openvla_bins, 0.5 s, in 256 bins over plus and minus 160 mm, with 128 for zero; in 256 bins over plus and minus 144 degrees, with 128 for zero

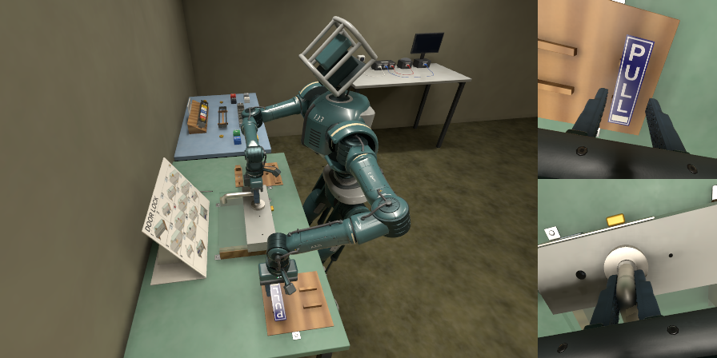R -51 79 1175, 1 81 59, 13 58 -80, 18. L 27 352 903, 1 80 60, -99 9 -11, 47. Base. Camera 887, -1 -81 -59

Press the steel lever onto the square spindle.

129 127 128 128 128 128 82 128 128 128 128 128 128 110 128 128 128
